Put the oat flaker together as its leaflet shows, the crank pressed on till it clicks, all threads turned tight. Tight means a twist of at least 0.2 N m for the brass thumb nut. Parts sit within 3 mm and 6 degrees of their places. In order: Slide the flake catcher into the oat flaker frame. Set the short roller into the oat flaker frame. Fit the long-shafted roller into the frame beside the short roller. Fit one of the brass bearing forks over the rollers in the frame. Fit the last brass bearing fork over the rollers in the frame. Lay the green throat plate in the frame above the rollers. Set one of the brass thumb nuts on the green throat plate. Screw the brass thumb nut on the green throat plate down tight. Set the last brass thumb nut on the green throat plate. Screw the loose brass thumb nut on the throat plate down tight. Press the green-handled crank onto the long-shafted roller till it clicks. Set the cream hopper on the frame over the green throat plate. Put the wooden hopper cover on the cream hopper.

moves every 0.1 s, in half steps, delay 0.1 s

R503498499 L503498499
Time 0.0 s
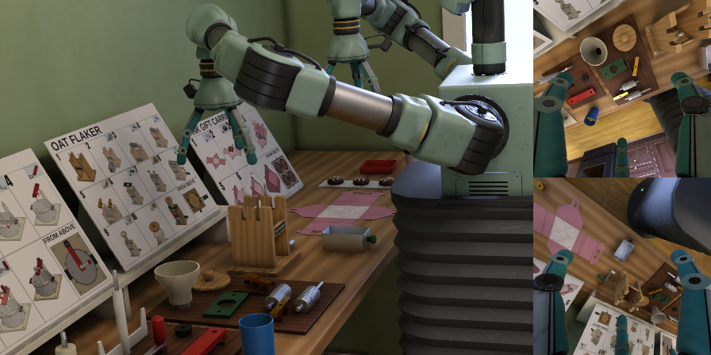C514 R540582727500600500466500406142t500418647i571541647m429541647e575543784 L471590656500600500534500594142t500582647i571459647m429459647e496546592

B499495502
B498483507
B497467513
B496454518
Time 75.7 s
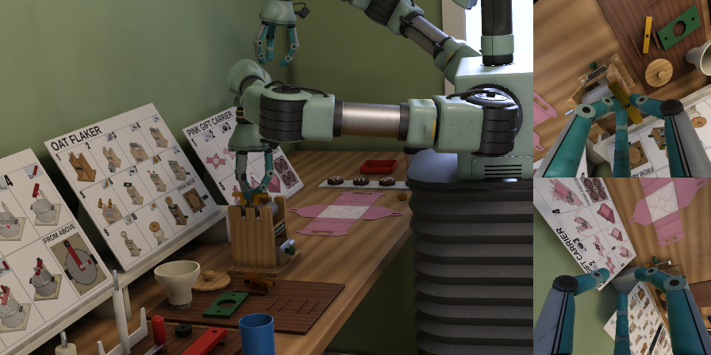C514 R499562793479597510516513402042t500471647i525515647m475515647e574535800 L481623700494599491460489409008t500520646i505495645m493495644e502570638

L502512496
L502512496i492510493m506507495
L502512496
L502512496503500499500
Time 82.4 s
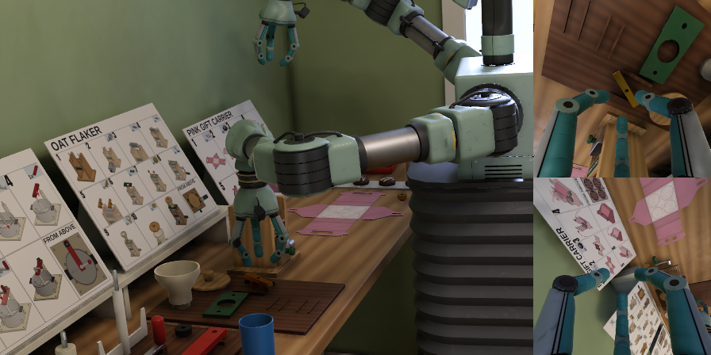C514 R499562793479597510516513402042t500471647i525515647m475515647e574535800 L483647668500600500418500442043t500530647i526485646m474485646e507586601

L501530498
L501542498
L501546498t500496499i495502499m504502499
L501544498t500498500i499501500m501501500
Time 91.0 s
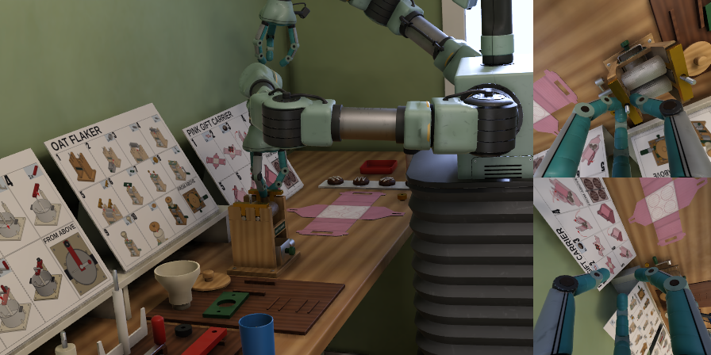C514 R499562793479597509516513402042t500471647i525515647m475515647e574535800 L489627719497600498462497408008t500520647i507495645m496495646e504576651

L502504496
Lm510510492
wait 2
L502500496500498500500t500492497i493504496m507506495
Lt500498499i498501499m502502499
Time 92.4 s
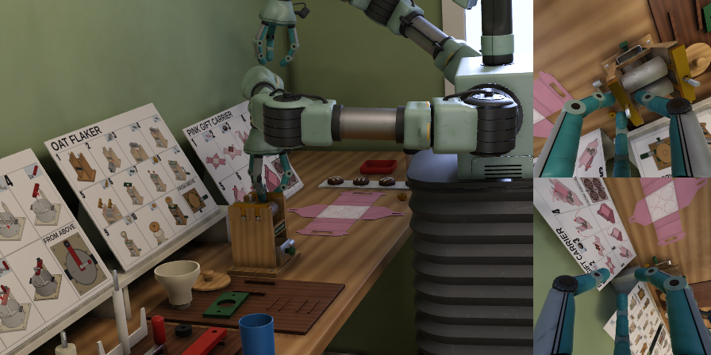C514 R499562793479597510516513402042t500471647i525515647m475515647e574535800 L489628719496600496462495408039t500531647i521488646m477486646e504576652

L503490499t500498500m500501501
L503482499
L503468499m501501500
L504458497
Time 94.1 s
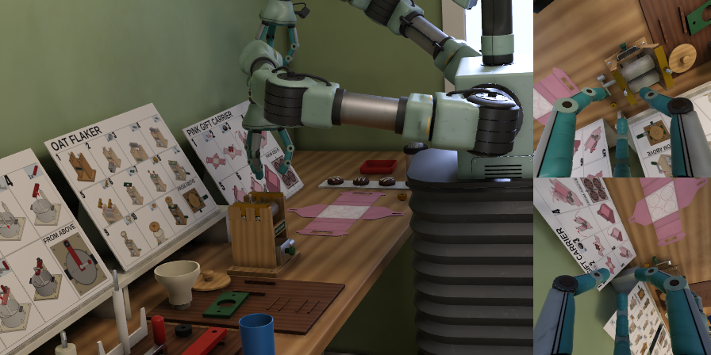C514 R499562793479597510516513402042t500471647i525515647m475515647e574535800 L489615719496600496462495408085t500552652i543475651m456475652e505566653

Lt500531495i528484495m472484495
hold
hold
Lt500502499
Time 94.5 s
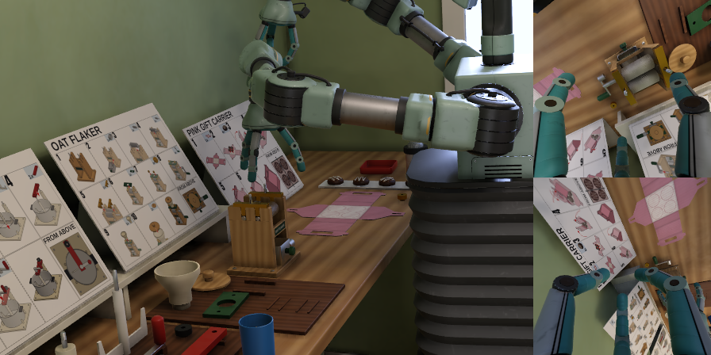C514 R499562793479597509516513402042t500471647i525515647m475515647e574535800 L489615719496600496462495408142t500582647i570459647m429459647e505566653

Lt500495500i497502500m503502500
L502496496500502500500t500487500i490506500m510506500
L501494494500504500500i490506500
L500492491500508500500t500491499i491505499m509505499
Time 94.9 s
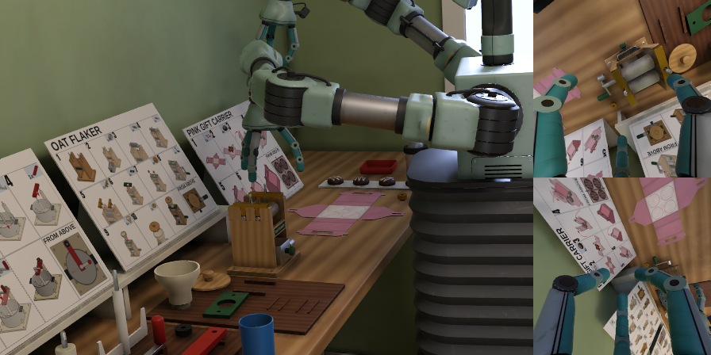C514 R499562793479597509516513402042t500471647i525515647m475515647e574535800 L489615719496600496461495408127t500571647i562464647m438464647e505566653

L500490487500512500500t500494499i491505499m509505499
L500488482501518498500t500495500i490506500m509505500
L498488477501522498500t500495500i490506500m510506500
L494488471501528498500t500494500i489506500m510506500
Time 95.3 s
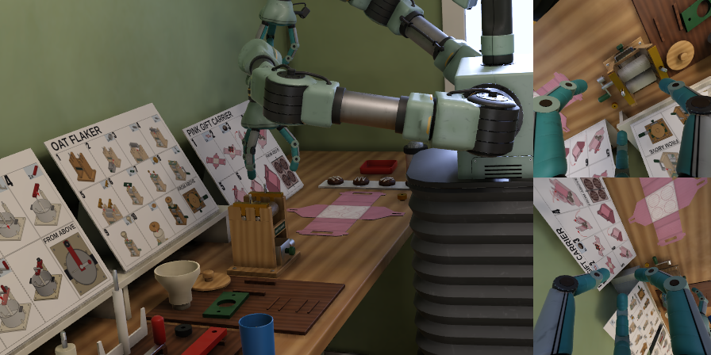C514 R499562793479597509516513402042t500471647i525515647m475515647e574535800 L489613717496600496453495412106t500564647i551471647m448470647e505565651

L492490465499530497500t500492500i490506500m510506500
L493492459499532497500t500492500i489506499m510506500
L491494454499532497500t500491500i490506495m510506496
L491496449501532498500t500492500i490506491m510506492
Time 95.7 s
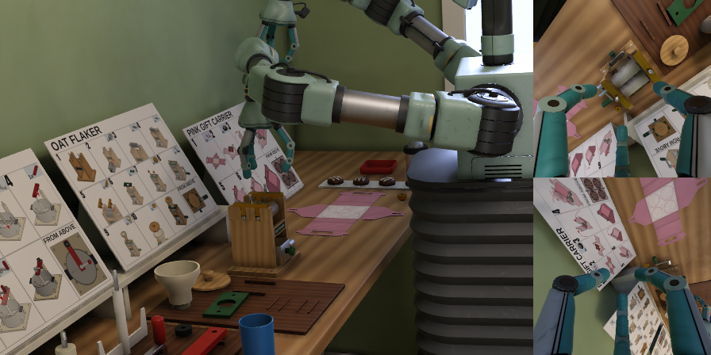C514 R499562793479597509516513402042t500471647i525515647m475515647e574535800 L487612711497600497438496421080t500555647i538478645m460477646e504563645

L489498446501532498500t500491500i489507488m511506488
L489500441501532498500t500490497i490506491m511506490
L488502438500532500500t500488492i490505494m510506493
L488504434500532500500t500488489i491505498m509505497
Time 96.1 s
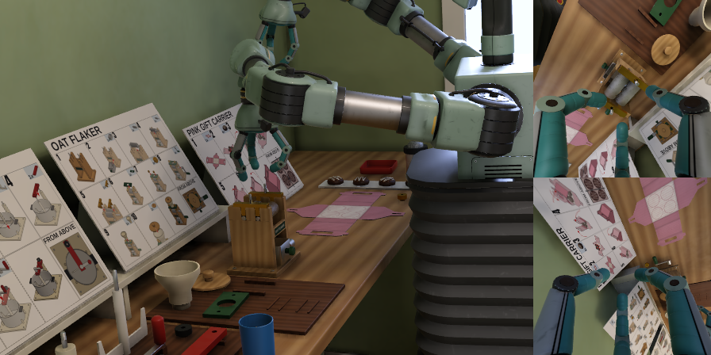C514 R499562793479597509516513402042t500471647i525515647m475515647e574535800 L485612702497600498425496434051t500542644i525486633m474485634e504563636

L488506434499532497500t500488489i495503499
L487508431499532497500t500490493i496503500m505503500
L486510429499532497500t500492497
L484514428501534498500t500494499i498501500m502501500
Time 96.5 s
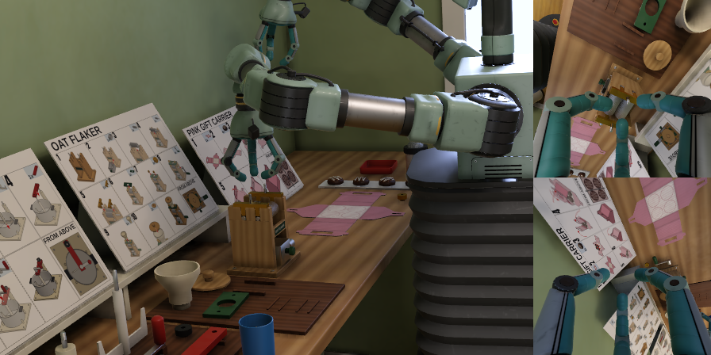C514 R499562793479597509516513402042t500471647i525515647m475515647e574535800 L483614692498600498414497449032t500528633i519489633m481489633e504563625

L485516426501534498500t500495500
L485518426501532498500t500495500
L485520426500532500500t500496499i498501499m502501499
L486524429500532500500t500495498i495503497m505503497
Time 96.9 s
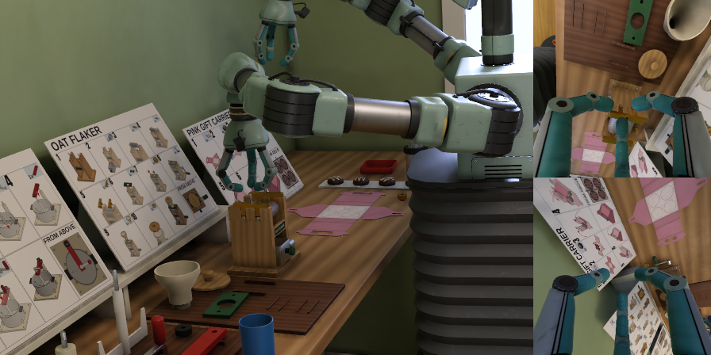C514 R499562793479597510516513402042t500471647i525515647m475515647e574535800 L480617680498600499406498466027t500522633i518490632m482489633e505564614

L486526429500532500500t500499500i500499500m501500500
L487530431501532498500i502499501m499499501
L487532431501532498500
L486536433501532498500
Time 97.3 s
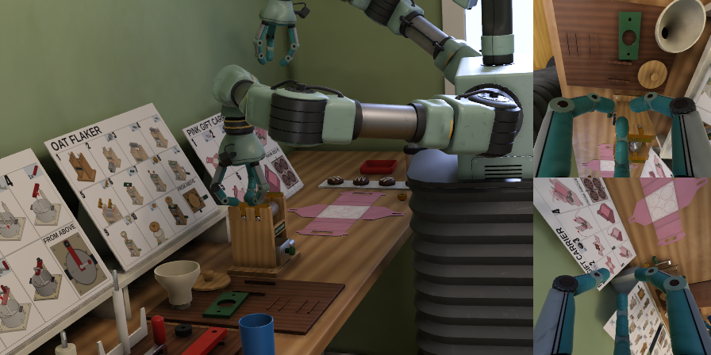C514 R499562793479597510516513402042t500471647i525515647m475515647e574535800 L477622668499600499401499485025t500521633i518490632m483490632e507567604

L487538436500532500500
L488540438500532500500
L490544442500532500500
L491546446500532500500
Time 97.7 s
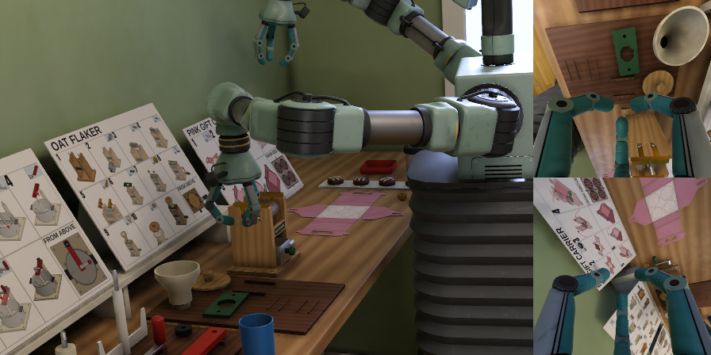C514 R499562793479597510516513402042t500471647i525515647m475515647e574535800 L475629658499600500400499503026t500521633i518490632m482489633e510570596

L491550451500534500500
L491554455500532500500
L492558461501532498500
L494560466501528498500
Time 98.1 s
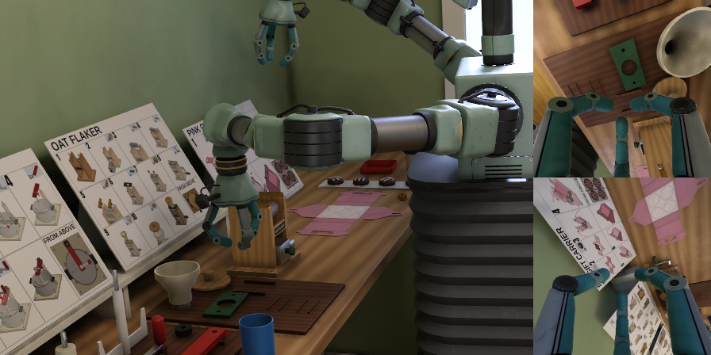C514 R499562793479597510516513402042t500471647i525515647m475515647e574535800 L473639650500600500402500522026t500521633i518490632m482489633e512575591

L496564471500522500500
L497564479500514500500
L499564484500508500500
L500550491
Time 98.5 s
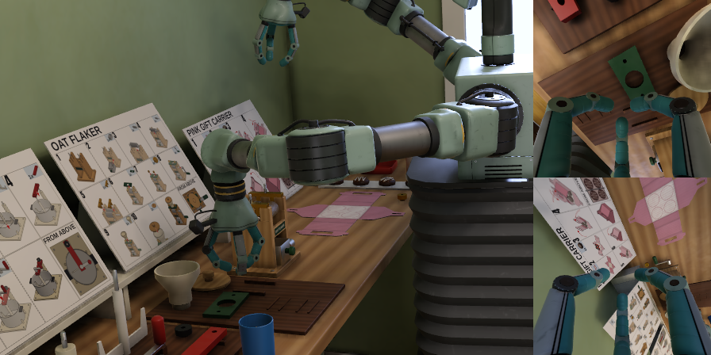C514 R499562793479597510516513402042t500471647i525515647m475515647e574535800 L472648646500600500405500532026t500521633i518490632m482489633e513579589

L501538494
L502520496
hold
hold
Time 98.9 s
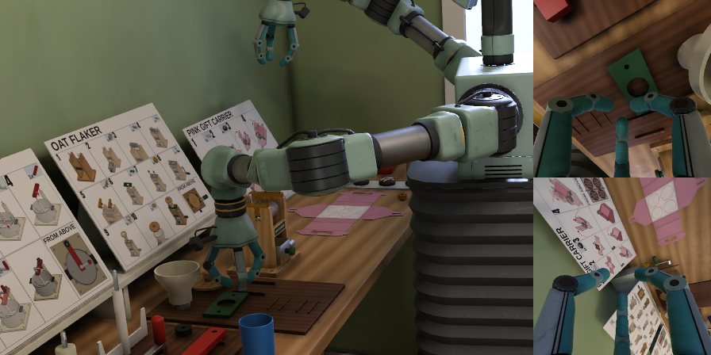C514 R499562793479597510516513402042t500471647i525515647m475515647e574535800 L472655645501600500405501533026t500521633i518490632m482489633e513583589

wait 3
L501496503
L503496504
hold
hold
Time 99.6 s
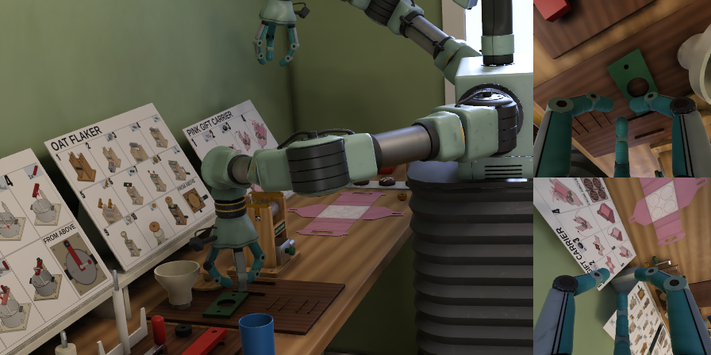C514 R499562793479597510516513402042t500471647i525515647m475515647e574535800 L472655645501600500405501533026t500521633i518490632m482489633e513583589

hold
L502498501
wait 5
L503504499
L501512498
L500528500
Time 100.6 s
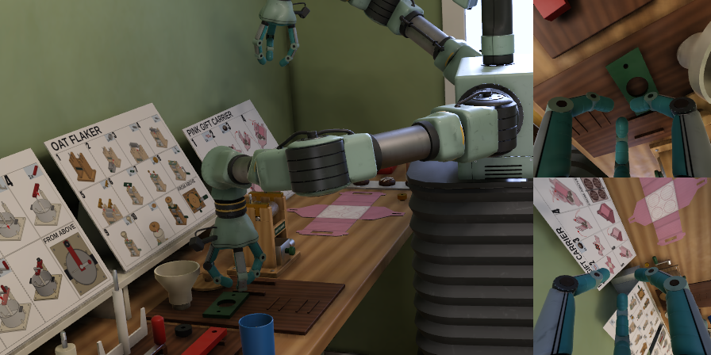C514 R499562793479597510516513402042t500471647i525515647m475515647e574535800 L472655646501600500405501533026t500521633i518490632m482489633e513584589

L498540499
L500546500
L501544498501500503500
L503532499
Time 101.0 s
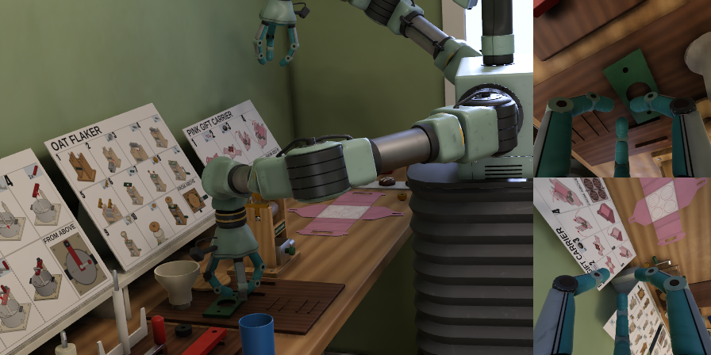C514 R499562793479597510516513402042t500471647i525515647m475515647e574535800 L471662646501600500406501533026t500521633i518490632m482489633e512588590

L503520499t500496500i496502500m504502500
Lt500495500m504503500
Lt500495500i496502500m504503500
Lt500496500i496502500m504503500
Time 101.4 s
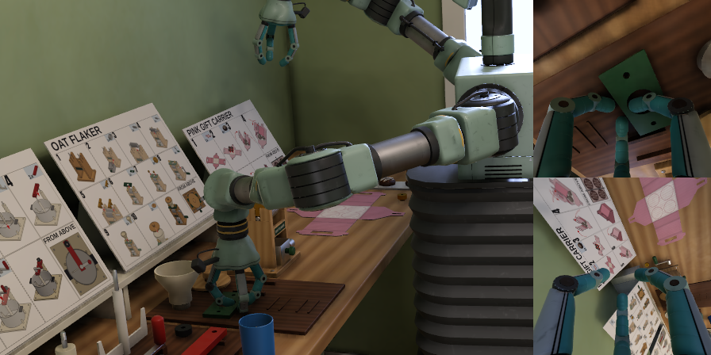C514 R499562793479597510516513402042t500471647i525515647m475515647e574535800 L471666646500600500405500533019t500517633i515491633m485491633e512589590

Lt500501500i496502500m505503500
Li496503500
Li496503500m505503500
Li496503500m500500499
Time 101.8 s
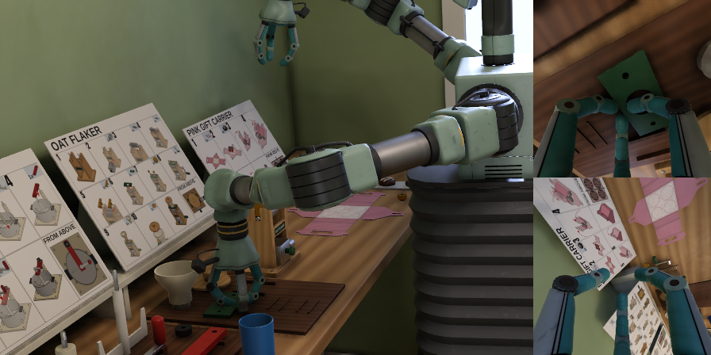C514 R499562793479597510516513402042t500471647i525515647m475515647e574535800 L471666646500600500406500533013t500517633i512493633m489494633e512589590

Li495503500
Li495503500
Li495503500
Lt500497499i498502498m503502499
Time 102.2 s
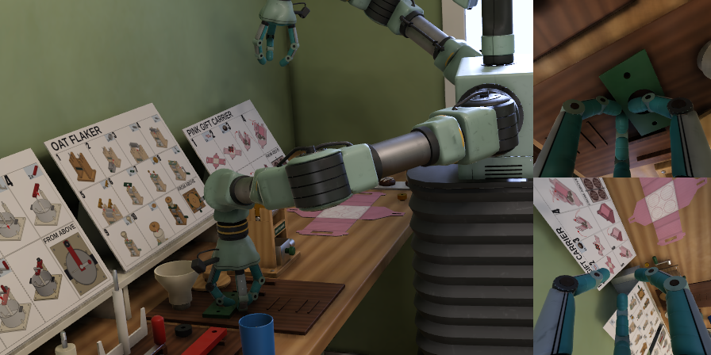C514 R499562793479597510516513402042t500471647i525515647m475515647e574535800 L471666645500600500405500533010t500518633i507496633m489494632e512589590

Lt500493496i494504494m507504495
Lt500489494i491506490m511507492
Lt500490494i490507490m510506492
Lt500490495i490508491m510506493
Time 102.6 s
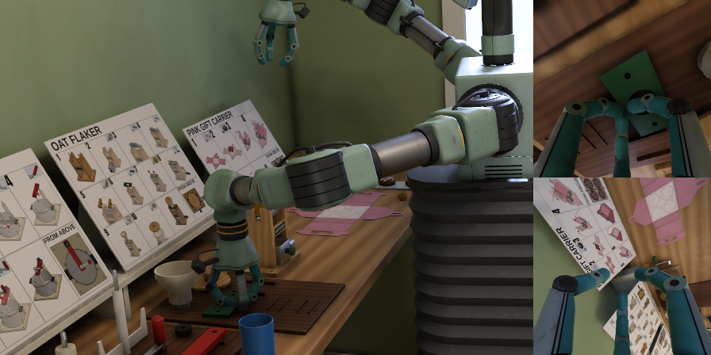C514 R499562793479597510516513402042t500471647i525515647m475515647e574535800 L471666646500600500405500533005t500516632i505495632m492495630e512589590

Lt500490494
hold
hold
L502490501
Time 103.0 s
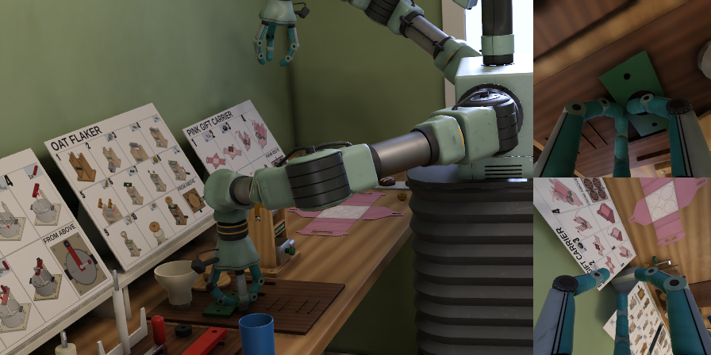C514 R499562793479597510516513402042t500471647i525515647m475515647e574535800 L471666646500600500406500533005t500516632i505495632m493495631e512589590

L504478502
L505454509500502500500
L509430518
L514408536500502500500
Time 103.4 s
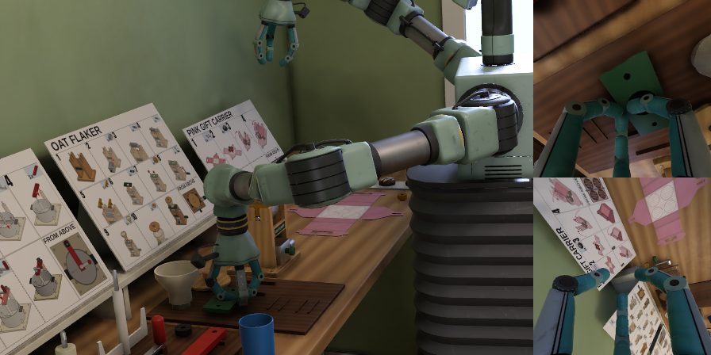C514 R499562793479597510516513402042t500471647i525515647m475515647e574535800 L472660647500600500406500533005t500516632i505495632m493495631e512586590

L520396550500502500500
L524390565
L527392573500504500500
L529396581
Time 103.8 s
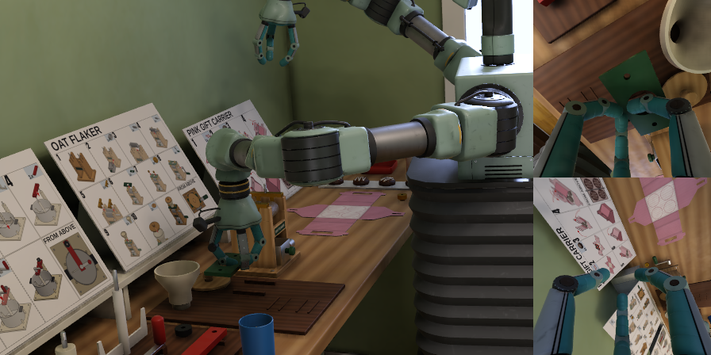C514 R499562793479597510516513402042t500471647i525515647m475515647e574535800 L475644656500600501406499534005t500516632i505495632m493495631e510577595

L530400584
L532404589500502500500
L533406592500502500500
L534412594
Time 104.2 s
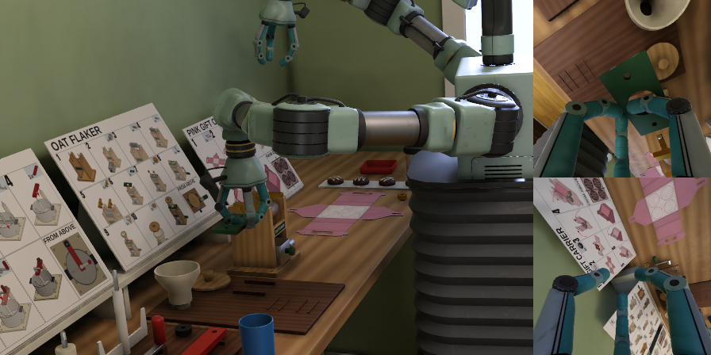C514 R499562793479597510516513402042t500471647i525515647m475515647e574535800 L480628671500600500407500536005t500516632i505495632m493495631e507568605

L535416597500504500500
L538424601
L538434605500504500500
L538454605
